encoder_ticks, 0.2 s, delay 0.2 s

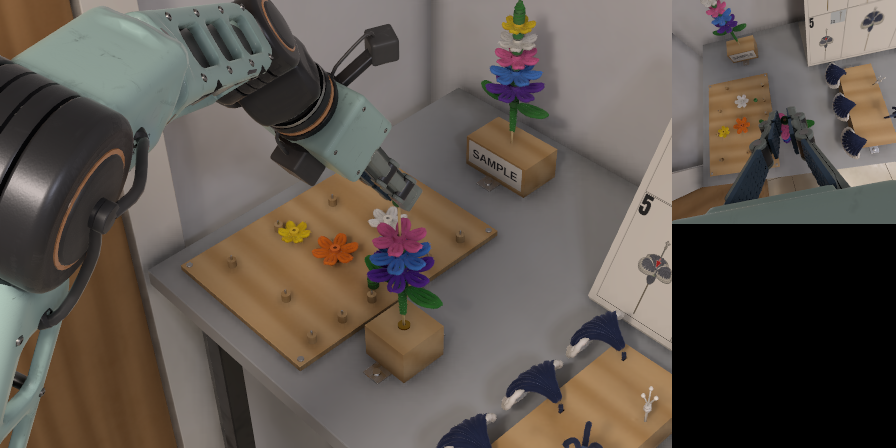R joints 59 20 67 112 126 -37 56, 589 -74 235, 53 -18 -83, -30 -95 2, 12. Torso joints 307. Base. Camera -152 -437 919, 65 38 -66, 46 -89 -6
2724,2280,2807,3322,3478,1626,2688,12,307,0,0,2048

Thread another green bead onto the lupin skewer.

2672,2301,2745,3351,3407,1663,2758,0,307,0,0,2048
